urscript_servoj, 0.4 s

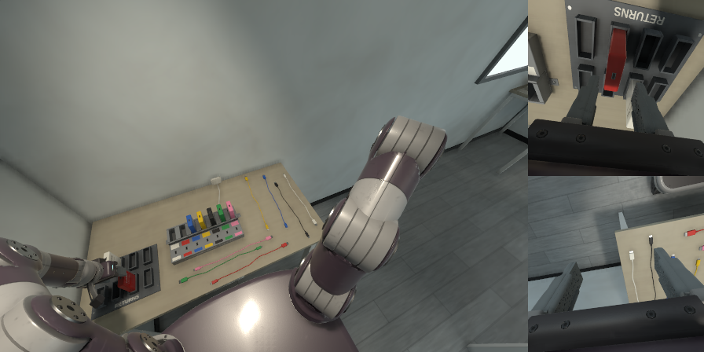R joints 60 16 32 100 0 32 -60, 239 -498 266, 0 0 -100, 0 100 0, 94. L joints 35 28 54 77 40 12 -73, 413 395 136, 24 0 -97, 0 100 0, 44. Torso joints 849. Base. Camera 13 -31 917, 61 -26 -75, -39 -92 0
servoj([1.0500, 0.2758, 0.5561, 1.7478, -0.0005, 0.5638, -1.0498]) # right
rq_move(0) # right
servoj([0.6045, 0.4851, 0.9466, 1.3508, 0.7032, 0.2138, -1.2792]) # left
rq_move(136) # left
set_torso([0.849])
set_base([0.000, 0.000, 0.0000])

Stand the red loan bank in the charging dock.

servoj([0.5964, 0.4834, 0.9711, 1.3395, 0.7201, 0.1910, -1.2837]) # left
set_base([0.000, 0.000, 0.0001])
